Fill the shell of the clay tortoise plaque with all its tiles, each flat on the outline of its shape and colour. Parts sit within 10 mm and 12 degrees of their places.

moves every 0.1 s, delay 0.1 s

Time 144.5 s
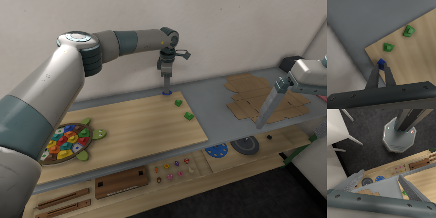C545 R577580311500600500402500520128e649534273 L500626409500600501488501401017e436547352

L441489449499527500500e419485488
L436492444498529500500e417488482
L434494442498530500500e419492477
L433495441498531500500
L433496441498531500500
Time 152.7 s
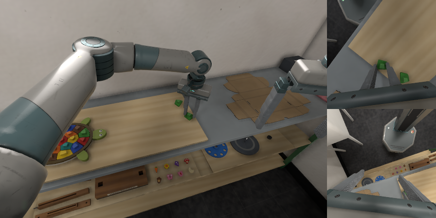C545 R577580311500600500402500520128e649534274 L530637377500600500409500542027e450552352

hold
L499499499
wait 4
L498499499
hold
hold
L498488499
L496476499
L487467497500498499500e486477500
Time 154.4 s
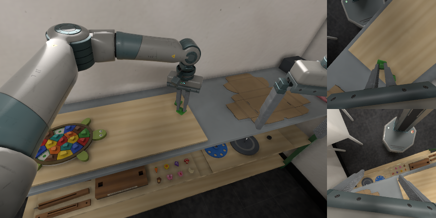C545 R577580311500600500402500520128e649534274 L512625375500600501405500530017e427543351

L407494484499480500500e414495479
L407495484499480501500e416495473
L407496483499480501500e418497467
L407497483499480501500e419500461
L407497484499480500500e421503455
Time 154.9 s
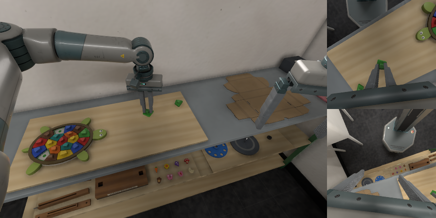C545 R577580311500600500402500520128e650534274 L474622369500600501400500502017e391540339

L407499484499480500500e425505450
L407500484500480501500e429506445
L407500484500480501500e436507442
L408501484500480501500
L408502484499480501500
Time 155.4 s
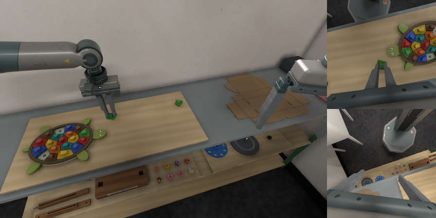C545 R577579312500600500402500520128e650534274 L435622363501600500404501473017e360543316

L409503484499480501500
L410504484500480501500
L417505485500482501500
L427505487500484501500
L446506490500488501500
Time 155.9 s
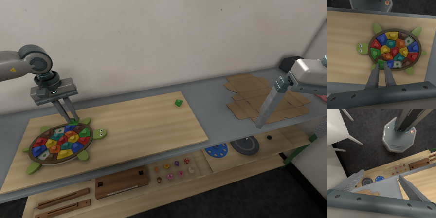C545 R578579312500600500402500520128e650534274 L398624357501600500415501448017e343550289

L464507493500492501500
L481514496
L492520498
L498518499
hold
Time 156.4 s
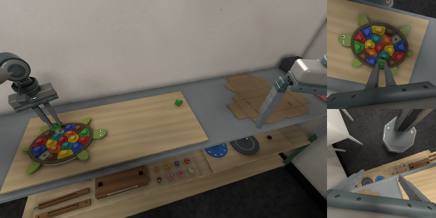C545 R578579312500600500402500520128e650534274 L386629355500600500420500440017e341552284

hold
hold
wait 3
L502498499
hold
hold
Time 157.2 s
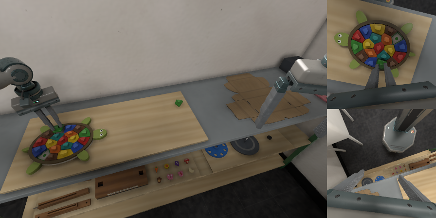C545 R578579312500600500402500520128e650534274 L386631355500600500420500440017e341552284

hold
hold
L501500499
L501502499
L501504499
L501505499
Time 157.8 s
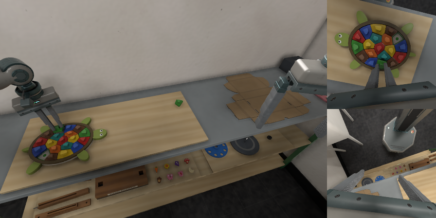C545 R578579312500600500402500520128e650534274 L386632355500600500420500440017e341552284

L500506499
L500506499
L500505499
hold
L501500499500500500510
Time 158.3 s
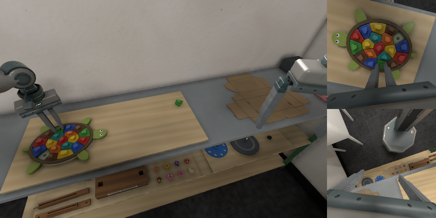C545 R578579312500600500402500520128e650534274 L386634355500600500420500440017e341553284

L501499499500500500507
hold
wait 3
L500487499
L502477500
L511475503e504493508
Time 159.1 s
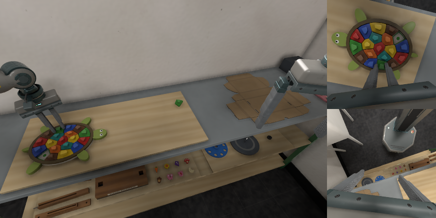C545 R578579312500600500402500520128e650534274 L386633355500600500420500440024e341552284

L524482507500499500508e509491519
L547488515e517487538
L566492522500499500500e528487556
L579492527e537486566
L584493528500499500500e545485569
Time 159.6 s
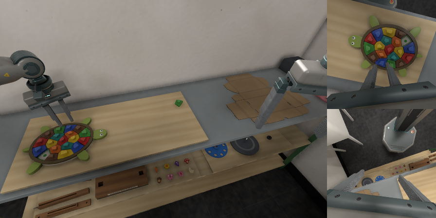C545 R578580312500600500402500520128e650534274 L402627361500600500421500439032e349548300

L586493527
L586494527
L586494528501499499500
L585496528501498499500
L585497528e570494555
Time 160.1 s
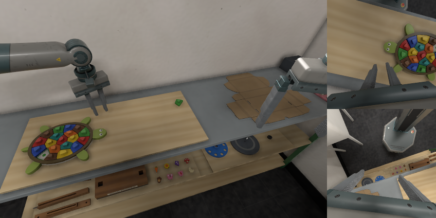C545 R577579312500600500402500520128e650534274 L437624373500600500421499438032e372542327

L585498528e573495550
L586499528501499500500e577496545
L585500528
L585501528501499499500
L585501528501499499500
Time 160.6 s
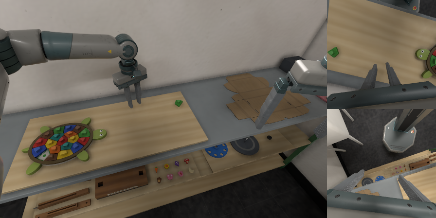C545 R577579311500600500402500520128e650534274 L476624386499600500423499437032e404542345

L585503528501498499500
L583504528
L576506526
L566509522
L549514517
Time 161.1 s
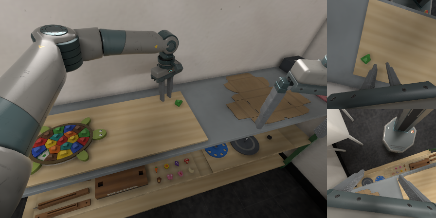C545 R577579311500600500402500520128e649534274 L507626397500600499424499435032e439546352

L532516511501499499500
L516512507
L506506503
hold
hold
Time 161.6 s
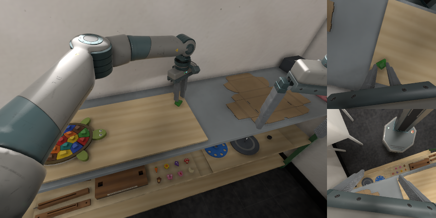C545 R577579311500600500402500520128e649534274 L519631401500600500424500435032e450550352

hold
hold
hold
L497499499
L496499499
hold
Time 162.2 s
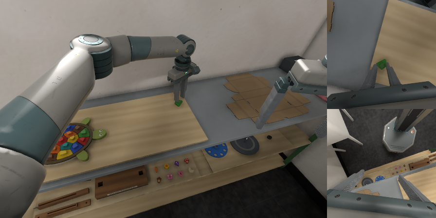C545 R577579311500600500402500520128e650534274 L519631401500600500424500435032e449550352

hold
hold
hold
L499506499
L499512499
L499514499
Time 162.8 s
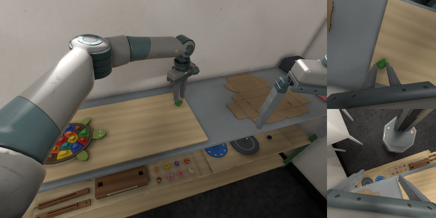C545 R577579311500600500402500520128e650534274 L518633401500600500424500435032e449552352

L499511500
hold
L499503499
hold
L499500499500500500467
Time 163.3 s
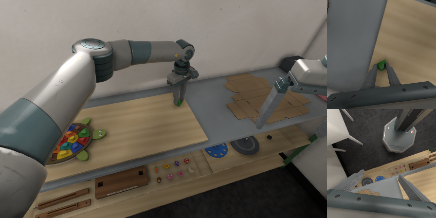C545 R577579311500600500402500520128e650534274 L518636401500600500424500435032e449553352

hold
hold
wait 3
L499487499
L497476498500499500500e500485500
L489467493500494500500
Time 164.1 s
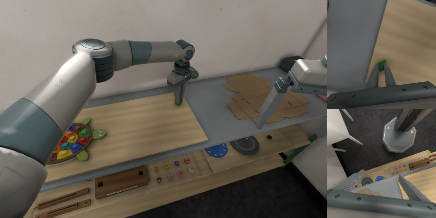C545 R577579311500600500402500520128e650534274 L518635401500600500424500435017e449552352

L477466486500486500500
L457474475500473500500
L439483466500461500500
L426490459499453500500
L422492455499450500500
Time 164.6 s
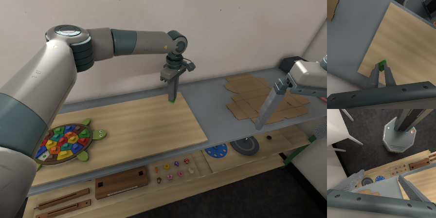C545 R577580311500600500402500520128e650534274 L504625393500600501450501414017e426543351

L421494454499449500500e417486478
L421495454499448500500e420489473
L421496454499448500500e423490468
L421496454498448500500
L421497454498448500500
